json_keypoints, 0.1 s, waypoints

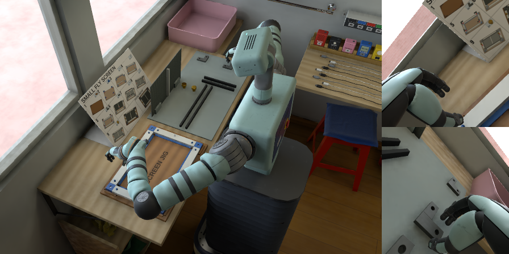R 356 -686 36, 0 0 -100, 100 0 0, 36, tips 13 15 105, 18 63 105, 3 63 105. L 521 251 127, 10 0 -99, -99 0 -10, 42, tips 12 -12 105, 18 -66 105, 3 -66 105. Base. Camera -150 949 1384, 28 -60 -75, -90 -43 0
{"right": {"points": [356.3, -686.0, 155.9, 328.5, -686.2, 35.8, 384.3, -686.1, 35.9], "thumb": [12.5, 15.0, 104.7], "index": [17.8, 63.4, 105.0], "middle": [3.3, 63.4, 105.0]}, "left": {"points": [508.9, 250.8, 246.7, 490.2, 250.9, 124.1, 552.0, 250.8, 130.5], "thumb": [12.2, -11.6, 104.6], "index": [17.7, -66.4, 105.1], "middle": [3.1, -66.4, 105.2]}, "base": [0.0, 0.0, 0.000]}

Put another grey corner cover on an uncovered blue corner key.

{"right": {"points": [356.7, -685.1, 139.4, 329.2, -685.6, 19.4, 384.6, -685.5, 19.5], "thumb": [12.7, 15.1, 103.9], "index": [17.8, 63.5, 105.0]}, "left": {"points": [508.6, 251.0, 246.7, 490.2, 251.2, 124.1, 551.8, 250.8, 130.5], "thumb": [12.4, -11.3, 104.6], "index": [17.3, -66.5, 105.1], "middle": [3.1, -66.0, 105.1]}, "base": [0.1, -0.5, 0.001]}
